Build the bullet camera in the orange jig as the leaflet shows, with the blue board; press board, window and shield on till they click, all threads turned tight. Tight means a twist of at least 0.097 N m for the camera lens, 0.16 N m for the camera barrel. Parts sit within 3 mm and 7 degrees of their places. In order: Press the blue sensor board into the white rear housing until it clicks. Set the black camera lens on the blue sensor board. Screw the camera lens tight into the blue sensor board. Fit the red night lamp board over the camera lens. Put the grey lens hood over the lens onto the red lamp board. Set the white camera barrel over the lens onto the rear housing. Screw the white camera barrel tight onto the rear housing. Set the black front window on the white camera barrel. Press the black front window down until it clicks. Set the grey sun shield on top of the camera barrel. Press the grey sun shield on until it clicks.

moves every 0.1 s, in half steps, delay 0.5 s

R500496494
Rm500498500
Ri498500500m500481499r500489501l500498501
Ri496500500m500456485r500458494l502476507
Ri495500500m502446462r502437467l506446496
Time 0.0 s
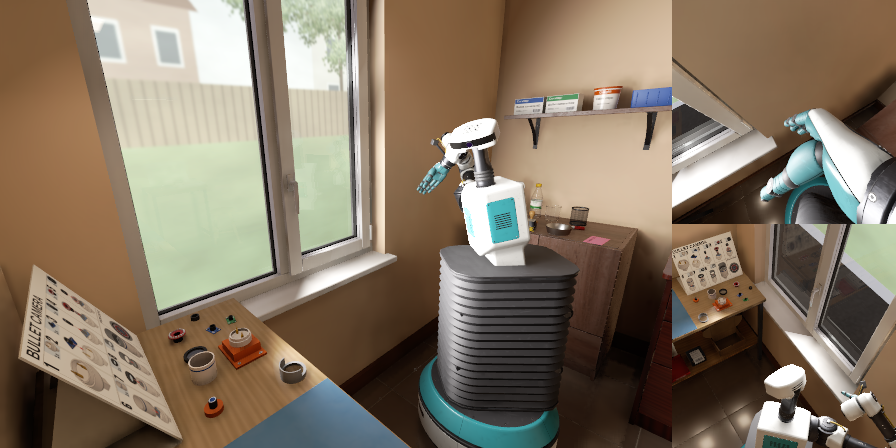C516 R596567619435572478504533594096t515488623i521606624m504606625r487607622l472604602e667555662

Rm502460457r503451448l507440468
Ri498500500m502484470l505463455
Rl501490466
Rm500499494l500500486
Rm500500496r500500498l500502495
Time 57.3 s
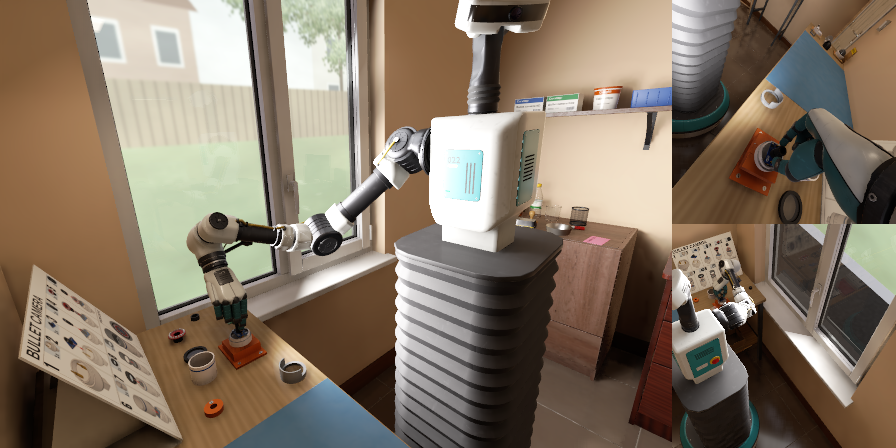C516 R434609421500600500565500424005t515532625i515561626m506543574r490540566l478539559e486571471

R503496500500550500500t501514495i502487495m500500497
R501496501500574500500t502514495i502487495m500500497r500500497l501500497
R503496500499592501500m500500497r500500497
R503496500499600501500m500500497l500500498
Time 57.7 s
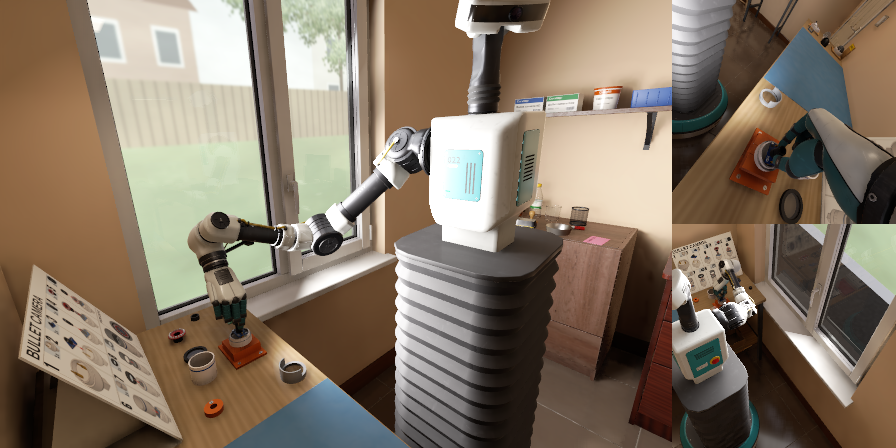C516 R434609421500600500560500420003t515533624i516560625m506543574r490540565l479539559e487571473

R503496500499602501500i502487496m500500497r500500497l500500498
R501496499499604501500
R503496497499604501500m500500497r500501497l500501498
R501498499500604500500
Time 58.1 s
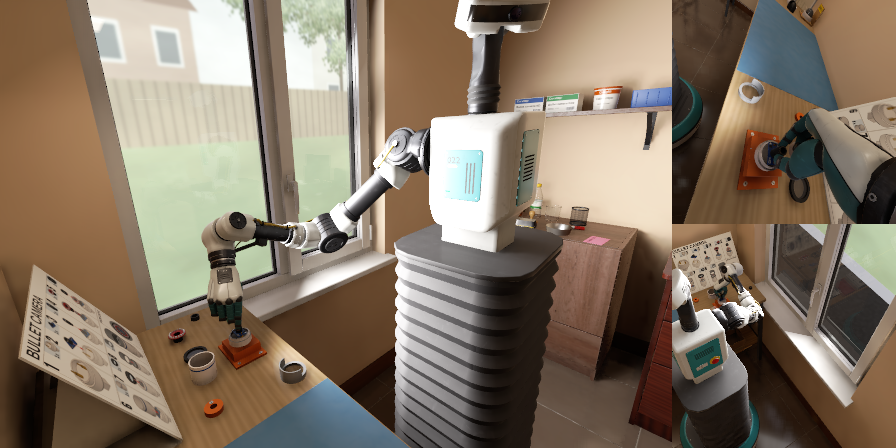C516 R434609422500600501515501401002t514534624i516559625m507544570r490540561l479539555e493574487

R503498500501604501500m500500497
R501498501501606501500t503513496m500500497r500501499l500501499
R503498500501606501500
R501498499503606500500
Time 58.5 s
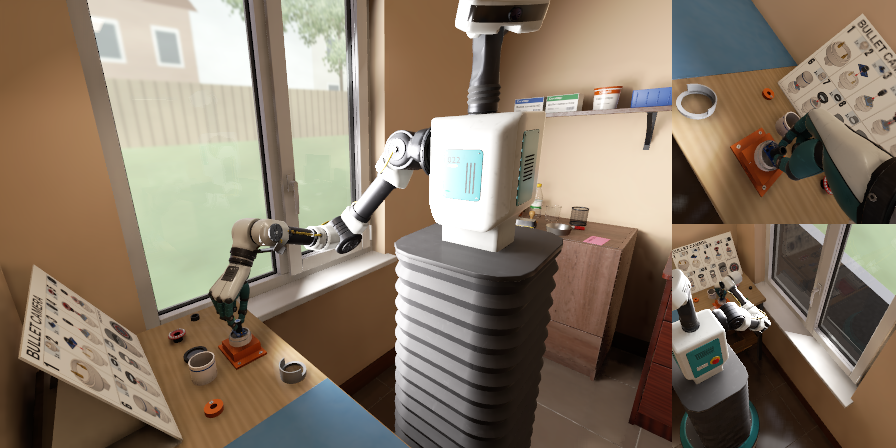C516 R434609422500600500445500417002t514534624i516559625m507544567r490540559l479539553e504582492

R501498499503604500500m500501499r500501499l500501499
R501498499503604500500
R503498500501602499500
R504498499501588499500
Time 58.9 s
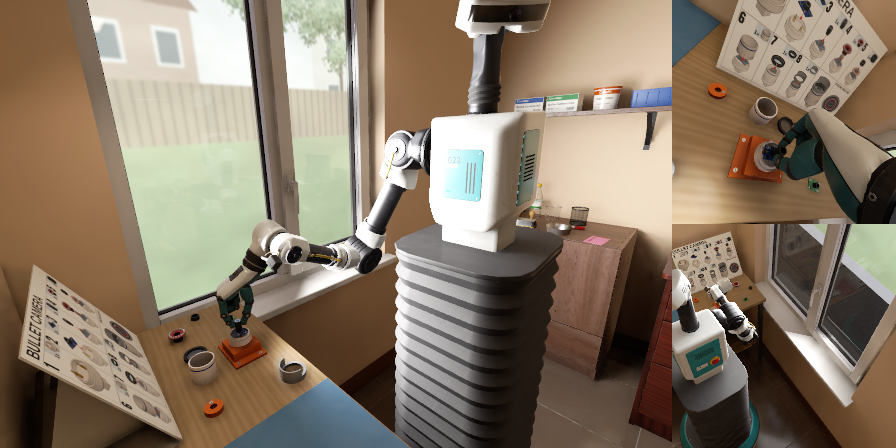C516 R434609422500600498401499486002t515534624i516559625m507544563r490541557l478541551e517592472

R503496500504570499500
R503496500504540499500
hold
R503496500500502500500
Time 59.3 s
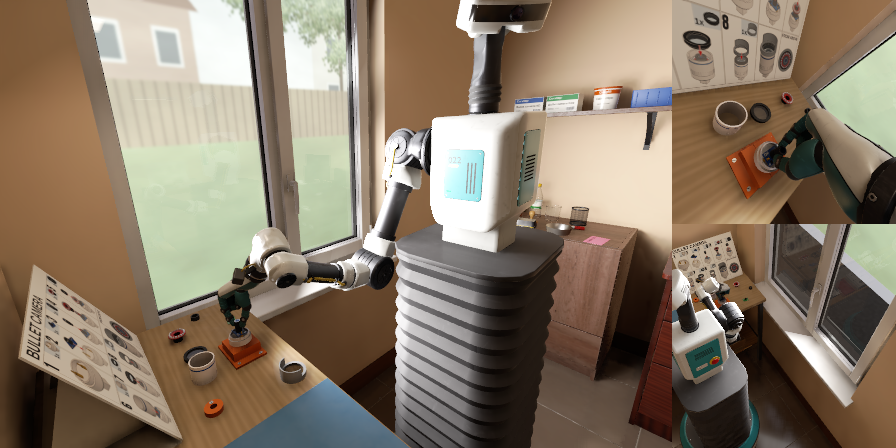C516 R433609422499600498412500548003t515534624i516559625m507545562r490542556l478542551e519590451

hold
hold
R503496500500496500500t501507498i501493498
R503496500500494500500t500501500i500499500
